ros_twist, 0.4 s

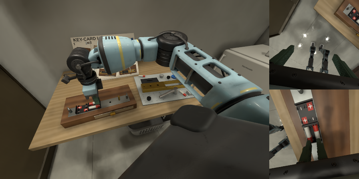R 551 -115 85, 0 0 -100, 92 -39 0, 16. L 403 155 283, 0 0 -100, 0 -100 0, 110. Base. Head -40 43. Camera 198 -53 448, 55 -47 -68, -65 -76 0

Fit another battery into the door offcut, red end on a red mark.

right_twist: {linear: {x: 0.047, y: -0.233, z: 0.004}, angular: {x: 0.00, y: 0.00, z: -0.22}}
right_gripper: {position: 0.029}
left_twist: {linear: {x: 0.000, y: 0.000, z: 0.000}, angular: {x: 0.00, y: 0.00, z: 0.00}}
left_gripper: {position: 0.110}
cmd_vel: {linear: {x: 0.000, y: 0.000}, angular: {z: 0.000}}
head: {pan: 0.00, tilt: 0.00}
